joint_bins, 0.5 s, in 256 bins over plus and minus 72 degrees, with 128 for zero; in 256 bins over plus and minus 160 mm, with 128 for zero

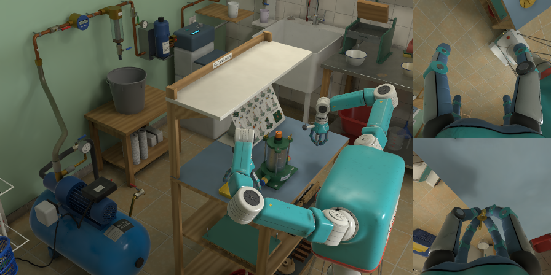R joints 64 113 -80 111 -77 68 -79, 321 -553 104, -1 0 -100, 0 -100 0, 11, tips 0 -12 123, 13 0 122, 0 12 123, -12 0 122. L joints 105 59 -67 102 -66 102 -20, 416 179 312, 0 0 -100, 0 -100 0, 126, tips 0 73 123, 73 0 123, 0 -73 123, -73 0 123. Torso joints 398. Base. Camera -155 1532 1486, 39 -74 -55, -88 -47 0

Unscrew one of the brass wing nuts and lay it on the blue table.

114 119 119 121 121 106 144 0 128 128 128 128 128 128 128 128 128 128 128 128 128 128 128 128 128 128 128 255 128 128 128 128 128 128 128 128 128 128 128 128 128 128 128 128
